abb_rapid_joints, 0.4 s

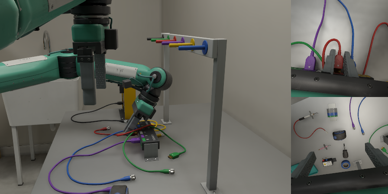R joints 111 10 -79 82 -71 107 -104, 545 37 281, 0 0 -100, 0 100 0, 110. L joints 97 49 -102 76 -64 111 -144, 579 374 53, -53 -8 -84, -12 99 -2, 19. Torso joints 522. Camera 639 -449 400, 0 96 -27, 100 -1 -1
T_ROB_R: MoveAbsJ [111.3,10.4,-79.2,81.8,-70.6,106.7,-103.7], vmax, fine, tool0;
T_ROB_R: g_MoveTo 110.0;
T_ROB_L: MoveAbsJ [97.3,48.8,-102.0,76.3,-64.3,110.8,-144.0], vmax, fine, tool0;
T_ROB_L: g_MoveTo 18.8;
Set_torso [522.0];

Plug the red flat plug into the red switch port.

T_ROB_R: MoveAbsJ [111.2,10.3,-79.2,81.7,-70.7,106.7,-103.8], vmax, fine, tool0;
T_ROB_L: MoveAbsJ [97.1,48.0,-102.0,74.7,-64.6,111.0,-144.8], vmax, fine, tool0;
T_ROB_L: g_MoveTo 0.0;
